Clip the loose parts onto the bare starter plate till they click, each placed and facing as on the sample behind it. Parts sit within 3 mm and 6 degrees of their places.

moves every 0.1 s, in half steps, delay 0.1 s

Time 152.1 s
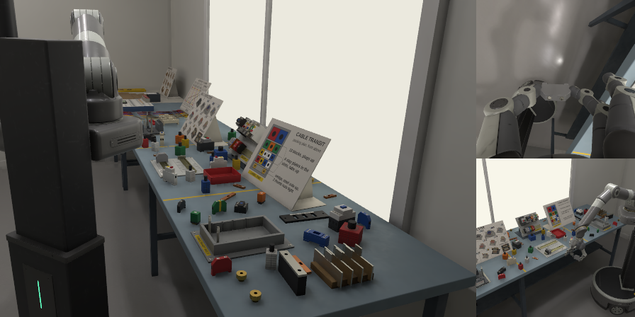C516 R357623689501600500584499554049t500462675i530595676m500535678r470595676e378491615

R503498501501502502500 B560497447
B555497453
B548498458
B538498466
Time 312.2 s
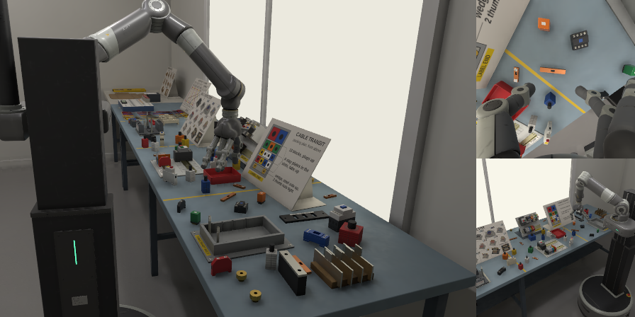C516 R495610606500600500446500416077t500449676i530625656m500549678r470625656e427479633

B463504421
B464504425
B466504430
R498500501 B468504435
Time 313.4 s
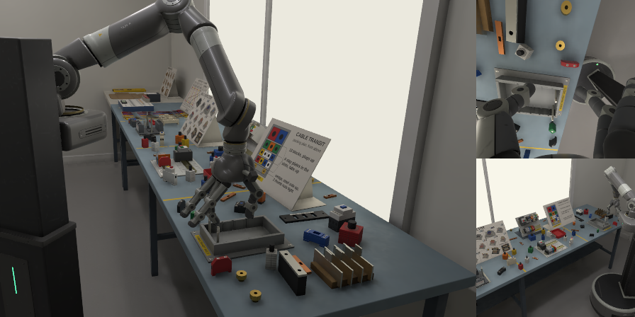C516 R495610497500600500410500456077t500449676i530625656m500549678r470625656e452479559

R501498504500498500500 B496502489
hold
hold
hold
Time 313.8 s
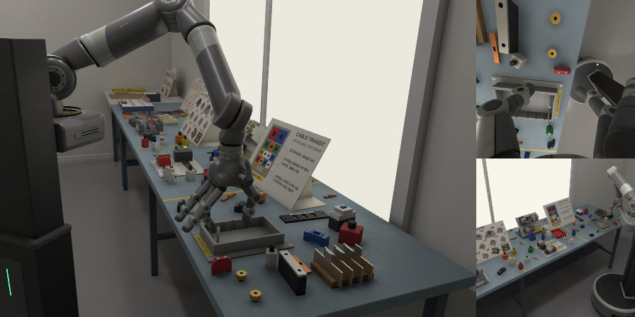C516 R494610493500600501410500457077t500449676i530625656m500549678r470625656e452478557

hold
R500500500
hold
hold
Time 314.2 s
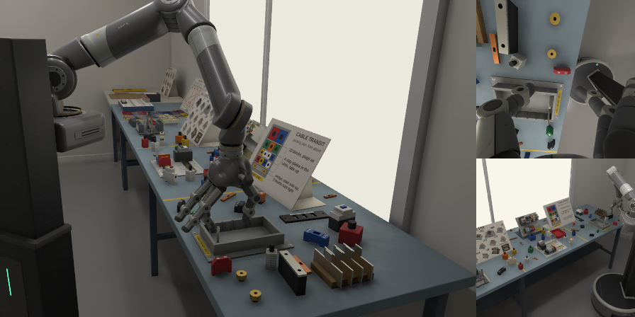C516 R494610492500600500410500457077t500449676i530625656m500549678r470625656e452479556

hold
B500500500
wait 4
R495522496
R490546492t500508500i500498502m500487499r500497503
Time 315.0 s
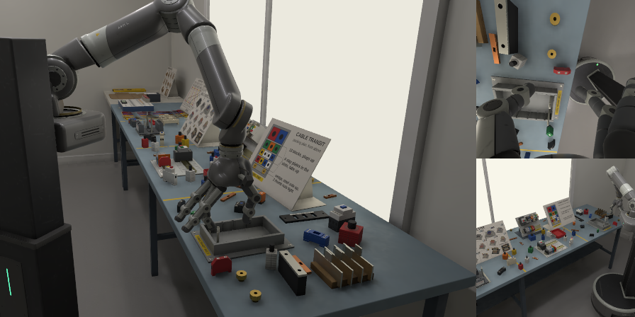C516 R494612492500600500410500457077t500449676i530625656m500549678r470625656e453480556

R488570489t500503500i500499500m500497500r500500501
R485584489t500510499i500498501m500486498r500498502
R485588489499502498500t500499500i500501499m500503501r500501499
R489580491t500499500i500503497
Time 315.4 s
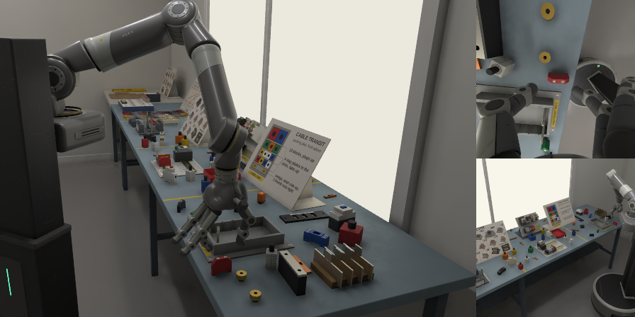C516 R491632489500600500409500458063t500454676i530620661m500541678r470622659e458490551

R492564496i500503497m500507501r500503497
R497546499i500505496
R500522500i500503497
R498506501r500504497
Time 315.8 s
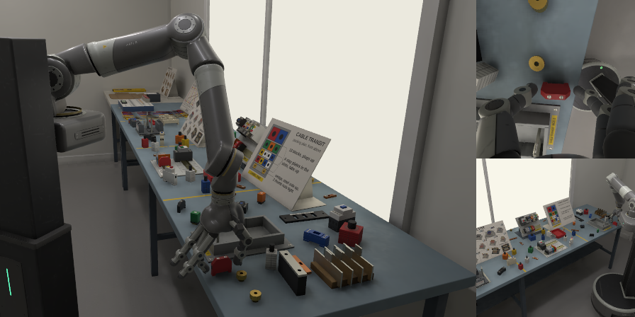C516 R490640489500600500409500458069t500453676i530621660m500546678r470622659e461497548

Ri500505496
Ri500503497r500502498
hold
Ri500505496
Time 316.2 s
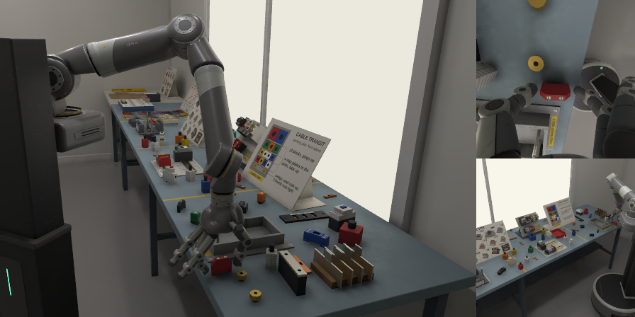C516 R490640489500600500409500458070t500453676i530619662m500546678r470625657e461497548

Ri500505496
hold
Rt500504500i500503497m500496500
Rt500512500m500488500
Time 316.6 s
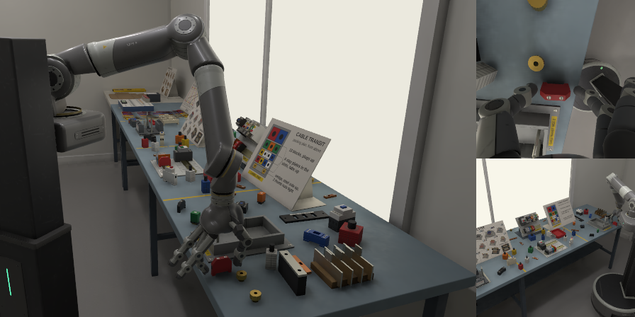C516 R490640489500600500409500458069t500453676i530624658m500545678r470625657e461497548

Rm500488500
Rt500510498i500498502m500486497r500497502
Rt500522494i500493506m500467489r500493506
Rt500534488m500450477r500493506
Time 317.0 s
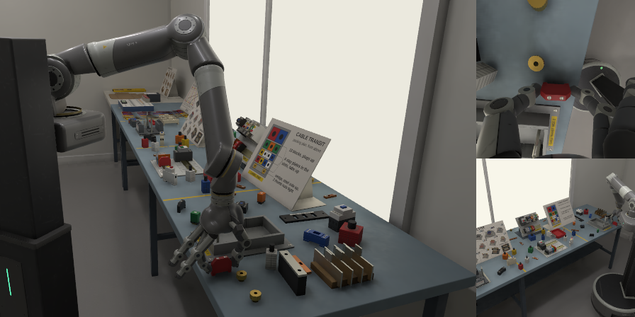C516 R490640489500600500409500458050t500462675i530622659m500536678r470622659e461497548

Ri500492506r500492506
Ri500492506m500453479r500492506
Rt500531490i500492506m500455482r500492506
Rt500529491i500492505m500457483r500492505
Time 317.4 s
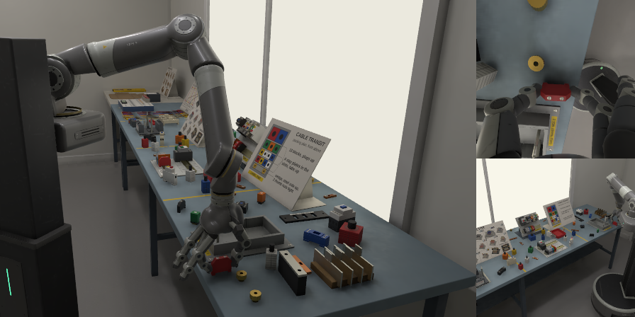C516 R490640489500600500409500458049t500463675i530612667m500535678r470612667e461497548

Rt500528491i500492505m500459484r500492505
R500496500t500526492i500492505m500460485r500492505
R500478500i500492505m500461485r500492505
R498456501i500493504m500461486r500492504
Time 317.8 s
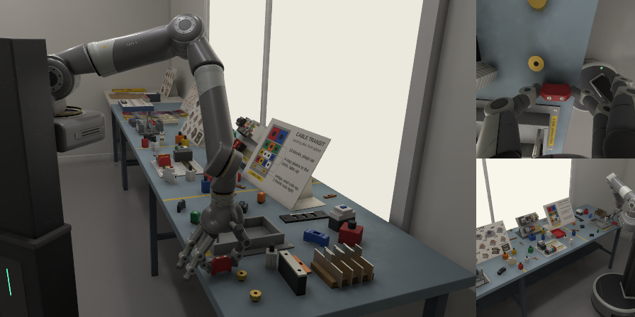C516 R490638489500600500409500458049t500463675i530603673m500535678r470603673e461496549

R496426508501498502500
R495404521501494502500
R486404546500484500500t500525493m500462486r500497501
R476418575498474501500i500499500
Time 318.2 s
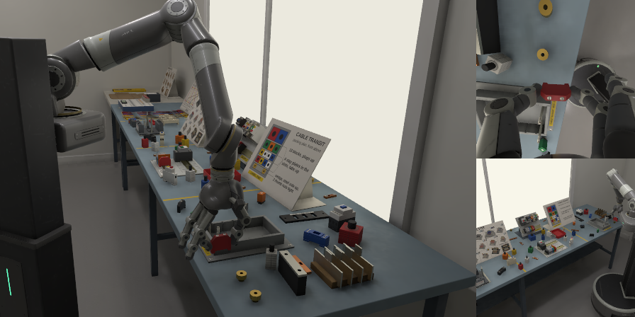C516 R488617496501600500413501450049t500463675i530599675m500535678r470596676e453481555

R468446599499468503500
R464474614501464502500i500498500
R462492618501460502500i500497501
R460498619501458502500
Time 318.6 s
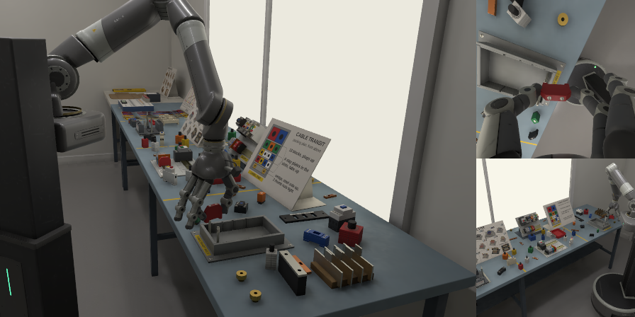C516 R480612521500600500431500428049t500463675i530596676m500535678r470595676e440468568

R460500619501456502500
R460500619500454500500
R461500616500452500500
R461500616501450502500
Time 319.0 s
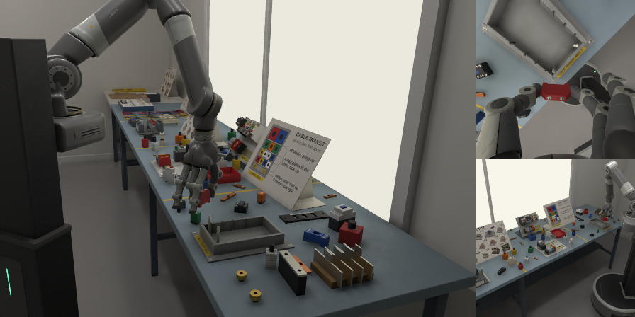C516 R472612544500600500457500410049t500463675i530595676m500535678r470595676e428461578

R462500618501448502500
R459500617501446502500
R460500619503446501500
R461500616503444501500
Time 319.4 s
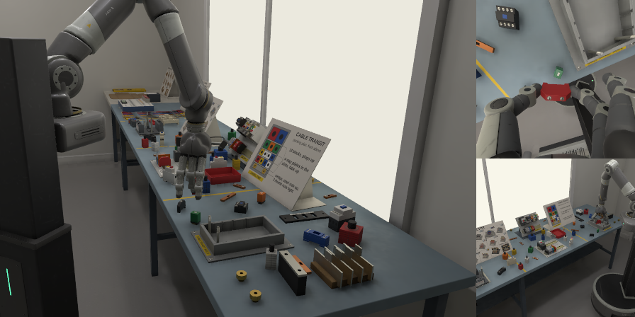C516 R462612574500600500503500400049t500463675i530595676m500535678r470595676e417457587

R462498615501444502500
R462498618500444500500
R460500619502444499500
R461500616503442501500
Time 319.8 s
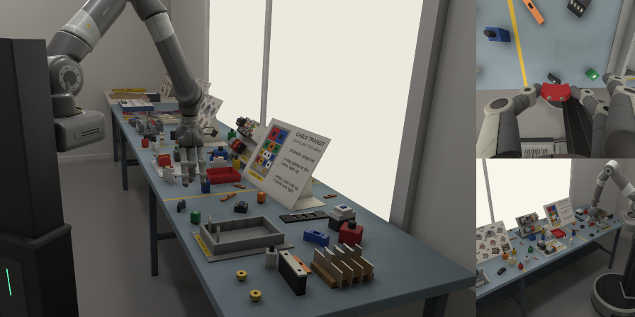C516 R454612597500600500540500409049t500463675i530595676m500535678r470595676e405457595

R462500615501442502500
R462500618501444502500
R460500619502444499500
R461500616502446499500
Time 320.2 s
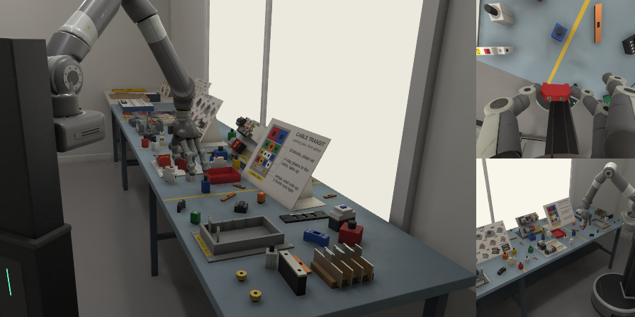C516 R446612623500600500576500435049t500463675i530595676m500535678r470595676e397459602

R461498616501446502500
R462498618501448502500
R462500618502450499500
R461500616502450499500
